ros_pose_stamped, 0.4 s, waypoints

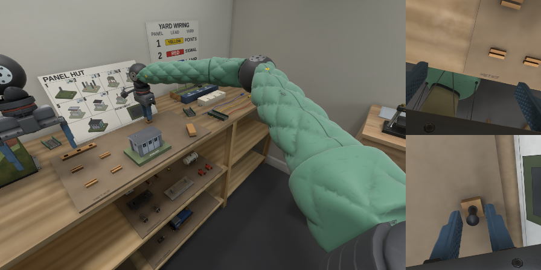R 972 -194 47, 0 0 -100, 95 31 0, 30. L 671 139 161, -17 -6 -98, 31 -95 0, 110. Camera 142 -43 481, 72 -41 -57, -49 -87 1
right_pose: {position: {x: 0.9719, y: -0.1945, z: 0.0473}, orientation: {x: 0.587, y: 0.809, z: 0.001, w: 0.001}}
right_gripper: {position: 0.0297}
left_pose: {position: {x: 0.6712, y: 0.1386, z: 0.1605}, orientation: {x: 0.983, y: 0.159, z: -0.087, w: 0.014}}
left_gripper: {position: 0.1100}

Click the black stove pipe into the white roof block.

right_pose: {position: {x: 0.9719, y: -0.1945, z: 0.0474}, orientation: {x: 0.587, y: 0.809, z: 0.001, w: 0.001}}
right_gripper: {position: 0.0000}
left_pose: {position: {x: 0.6712, y: 0.1387, z: 0.1605}, orientation: {x: 0.983, y: 0.159, z: -0.087, w: 0.014}}
